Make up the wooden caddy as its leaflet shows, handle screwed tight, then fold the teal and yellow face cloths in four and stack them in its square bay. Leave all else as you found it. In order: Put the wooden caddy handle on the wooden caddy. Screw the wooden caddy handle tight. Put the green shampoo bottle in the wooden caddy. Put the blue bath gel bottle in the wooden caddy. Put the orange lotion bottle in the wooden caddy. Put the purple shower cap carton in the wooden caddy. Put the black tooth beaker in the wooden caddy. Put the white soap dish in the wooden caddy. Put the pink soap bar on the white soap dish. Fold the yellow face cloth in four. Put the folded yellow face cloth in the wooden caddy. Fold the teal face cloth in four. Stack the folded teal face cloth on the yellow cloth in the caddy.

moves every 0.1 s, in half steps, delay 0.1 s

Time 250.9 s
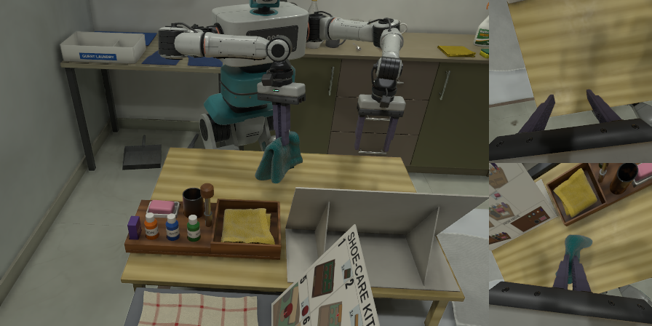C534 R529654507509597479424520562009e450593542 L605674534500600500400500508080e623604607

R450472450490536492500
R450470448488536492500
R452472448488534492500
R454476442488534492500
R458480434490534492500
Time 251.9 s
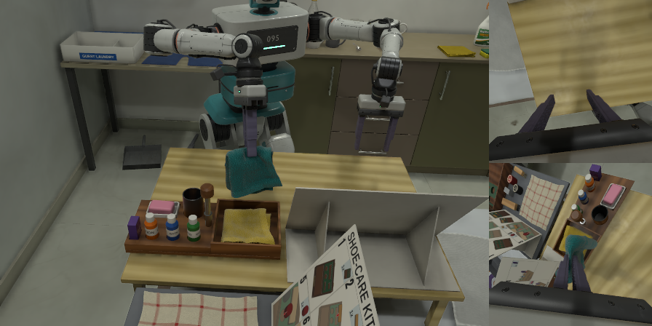C534 R507645471504591458477542588009e446593543 L605674534500600500400500508080e623604607

R496516422492520494500
R496516424492518494500
R498516422492518496500
R498516422492518496500
R500518430492516496500
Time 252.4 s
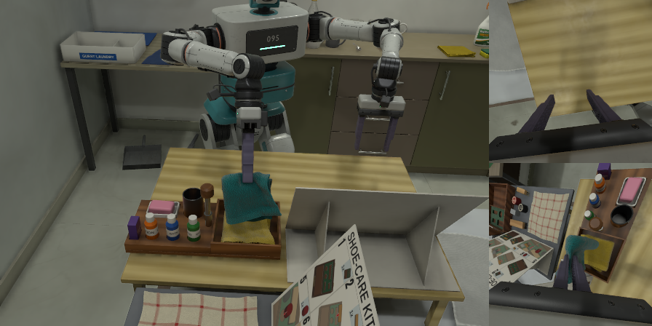C534 R506649449500588453496547588009e462599540 L605674534500600500400500508080e623604607

R500526460494512496500
R502534494496508498500
R502536514
R502536526
R502536532
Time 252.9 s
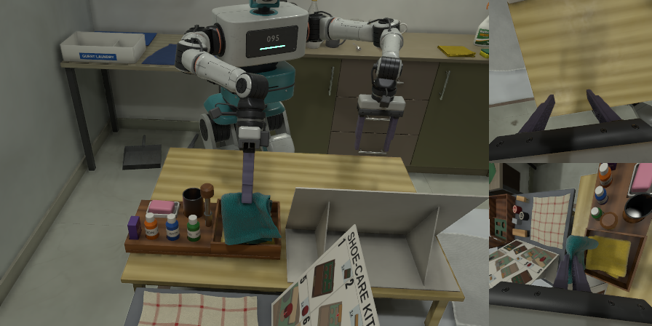C534 R506656444497586450503550586009e465603539 L605674534500600500400500508080e623604607

R502536534502500498500
R502534534504500498500
R502534536
R502532536504502500500
R502532536506502500500
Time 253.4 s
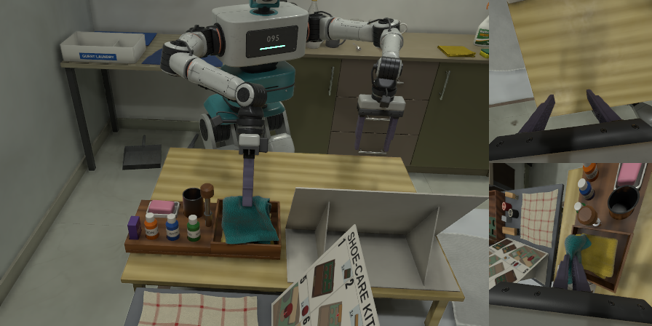C534 R506667454498587451503549587009e453604539 L605674534500600500400500508080e623604607

R502532538508500498500
R502532538508500498500
R502530538508502498500
R502530538510502500500e492500502
R502528536512500500500
